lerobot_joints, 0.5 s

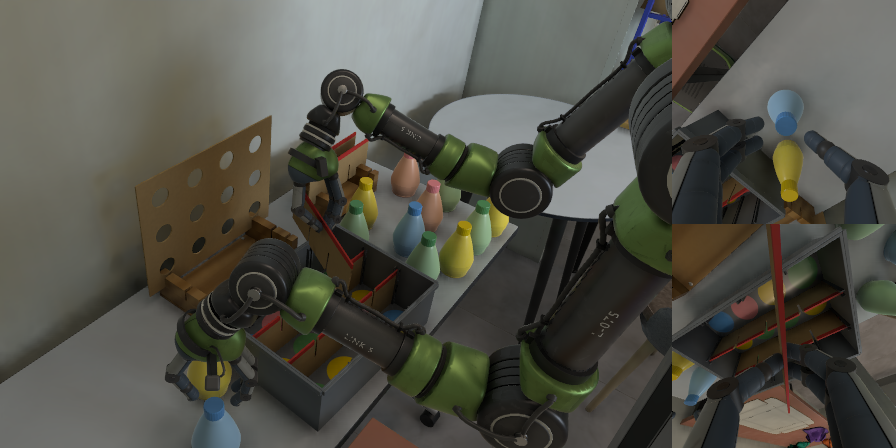R joints -11 22 91 -144 92 -28, 551 -32 216, -30 14 -94, -57 -82 6, 0, tips 0 -7 144, 12 7 146, -12 7 146. L joints 11 2 109 -15 -74 -158, 521 331 163, 0 0 -100, 84 55 0, 44, tips 0 31 145, 12 -30 147, -12 -30 146. Torso joints 676. Base. Camera 170 751 898, 32 -72 -62, -88 -47 8
{"right_j1.pos": -11.4, "right_j2.pos": 21.5, "right_j3.pos": 90.6, "right_j4.pos": -143.6, "right_j5.pos": 92.4, "right_j6.pos": -28.2, "right_grip.pos": 0, "right_thumb_x.pos": 0.0, "right_thumb_y.pos": -7.1, "right_thumb_z.pos": 144.1, "right_index_x.pos": 11.5, "right_index_y.pos": 6.9, "right_index_z.pos": 146.1, "right_middle_x.pos": -11.5, "right_middle_y.pos": 7.0, "right_middle_z.pos": 146.2, "left_j1.pos": 10.6, "left_j2.pos": 2.4, "left_j3.pos": 108.6, "left_j4.pos": -14.9, "left_j5.pos": -73.8, "left_j6.pos": -158.0, "left_grip.pos": 35, "left_thumb_x.pos": 0.0, "left_thumb_y.pos": 30.9, "left_thumb_z.pos": 145.3, "left_index_x.pos": 11.5, "left_index_y.pos": -29.7, "left_index_z.pos": 146.7, "left_middle_x.pos": -11.5, "left_middle_y.pos": -29.9, "left_middle_z.pos": 146.4, "t1.pos": 676.4, "forward.pos": 0.0, "left.pos": 0.0, "turn_left.pos": 0.0}

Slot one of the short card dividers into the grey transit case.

{"right_j1.pos": -26.3, "right_j2.pos": 28.5, "right_j3.pos": 79.5, "right_j4.pos": -142.3, "right_j5.pos": 94.0, "right_j6.pos": -35.5, "right_grip.pos": 0, "right_thumb_x.pos": 0.0, "right_thumb_y.pos": 12.5, "right_thumb_z.pos": 133.7, "right_index_x.pos": 11.5, "right_index_y.pos": -9.2, "right_index_z.pos": 137.7, "right_middle_x.pos": -11.5, "right_middle_y.pos": -9.0, "right_middle_z.pos": 137.7, "left_j1.pos": 10.7, "left_j2.pos": 2.4, "left_j3.pos": 108.7, "left_j4.pos": -14.8, "left_j5.pos": -73.8, "left_j6.pos": -158.0, "left_grip.pos": 35, "left_thumb_x.pos": 0.0, "left_thumb_y.pos": 30.9, "left_thumb_z.pos": 145.2, "left_index_x.pos": 11.5, "left_index_y.pos": -29.8, "left_index_z.pos": 146.6, "left_middle_x.pos": -11.5, "left_middle_y.pos": -30.0, "left_middle_z.pos": 146.3, "t1.pos": 676.4, "forward.pos": 0.1, "left.pos": 0.2, "turn_left.pos": 0.0}
